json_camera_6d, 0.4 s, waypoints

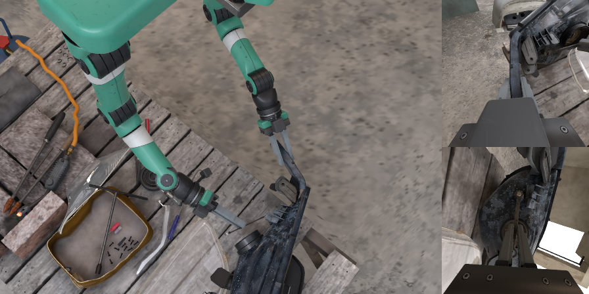R 53 215 1670, 82 54 17, 39 -32 -86, 8. L 188 34 1737, 33 88 34, -88 41 -22, 22. Base. Camera 2559, 1 -39 -92
{"right": {"position": [0.053, 0.215, 1.670], "rotation": [0.411, -0.778, 0.476, 0.389, -0.322, -0.863], "gripper": 0.008}, "left": {"position": [0.188, 0.034, 1.737], "rotation": [0.331, 0.225, -0.917, -0.885, 0.412, -0.218], "gripper": 0.022}, "base": [0.000, 0.000, 0.000]}

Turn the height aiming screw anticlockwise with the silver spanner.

{"right": {"position": [0.072, 0.200, 1.643], "rotation": [0.227, -0.622, 0.749, 0.599, -0.517, -0.611], "gripper": 0.000}, "left": {"position": [0.189, 0.034, 1.737], "rotation": [0.321, 0.227, -0.919, -0.885, 0.417, -0.206], "gripper": 0.012}, "base": [0.000, 0.000, 0.000]}
